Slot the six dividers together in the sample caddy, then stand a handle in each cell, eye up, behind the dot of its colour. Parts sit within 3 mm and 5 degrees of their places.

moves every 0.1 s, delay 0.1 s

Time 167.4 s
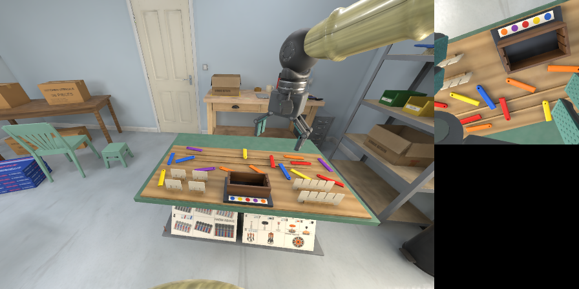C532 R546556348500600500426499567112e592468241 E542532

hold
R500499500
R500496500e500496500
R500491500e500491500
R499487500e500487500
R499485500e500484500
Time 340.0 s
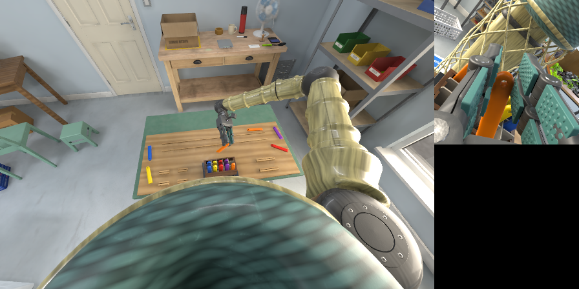C556 R514658361513513402410461483021e594581375 E485557

R509495498495501477500
R505497499498500487500
R502499499499500494500
hold
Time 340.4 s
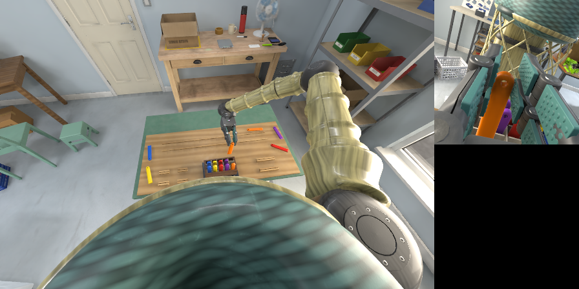C556 R518655360513501401401494487021e591576376 E485557

hold
hold
R501499494
R502499487
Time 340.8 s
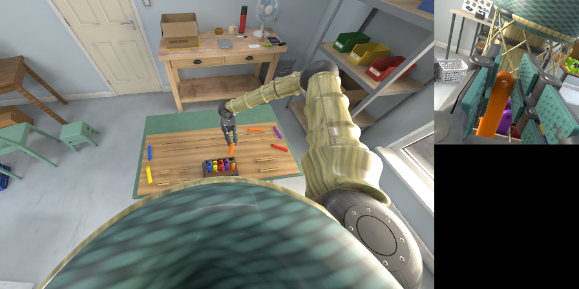C556 R519655360513500401401496487021e591576376 E485557

R503500478e511500496
R504503472e511502496
R503510477e507506497
R502518486500500499500e501511499
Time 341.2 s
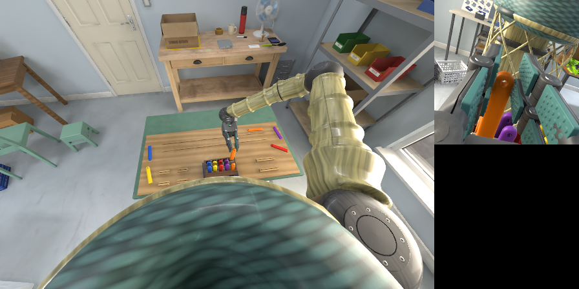C556 R520657350514500401401495486021e595576375 E485557

R501527494e494517501
R500533498e490520502
R500531500e489520502
R499528500e491517501
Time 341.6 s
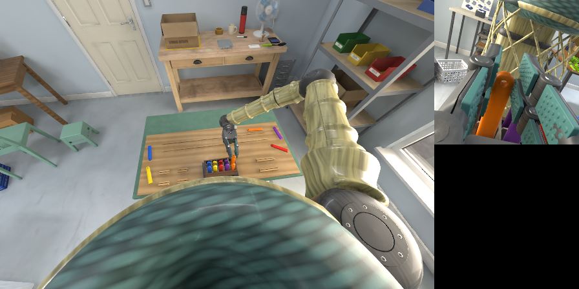C556 R521669348513499401401496487021e593584375 E485557

R499521499
R499514499
R499508500
hold
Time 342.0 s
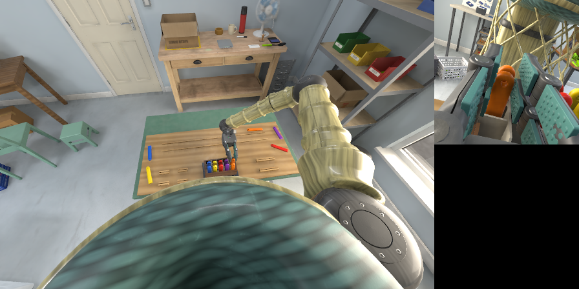C556 R520677348513499401401496487021e589590376 E485557

R500500499
hold
hold
R500500500500500500510
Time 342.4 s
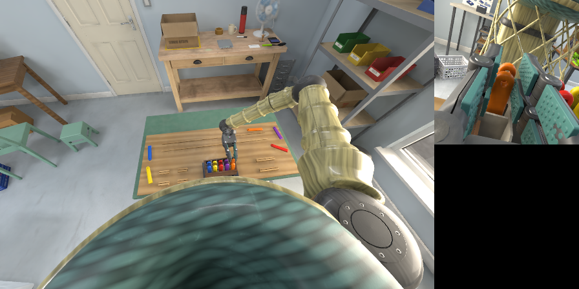C556 R520678348514500401401496486021e589590376 E485557

R500500500500500500505
hold
hold
hold
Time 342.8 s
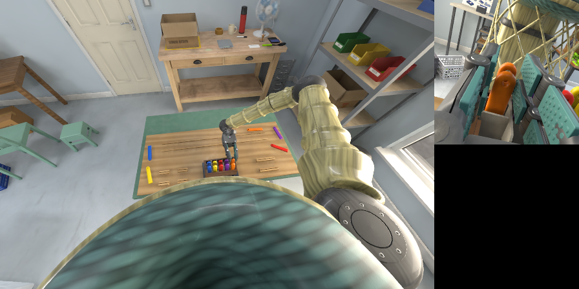C556 R521678348513500401401496487026e589590376 E485557

hold
hold
hold
R499493499
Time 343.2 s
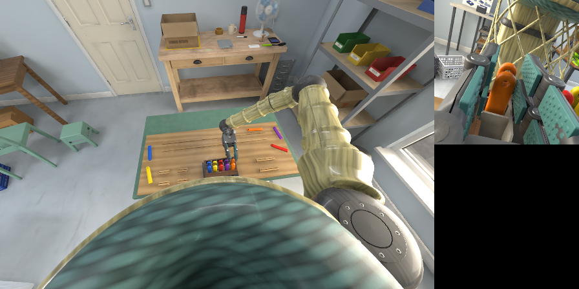C556 R521678348514500401401496487026e589590376 E485557

R499486499
R500477500e509486499
R499474500500500500510e511486498
R493481500
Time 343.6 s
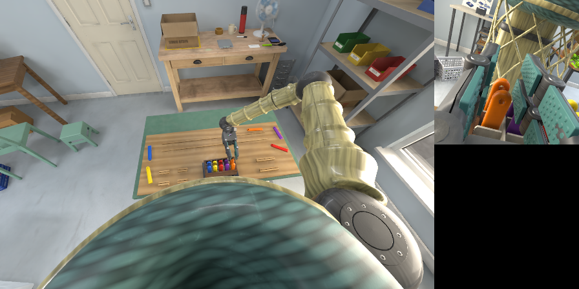C556 R520670348514500401401496486026e591586376 E485557

R484492501500500500500
R470502502501500500500
R457507503504500501500e467507509
R447510503509500502500e464503509
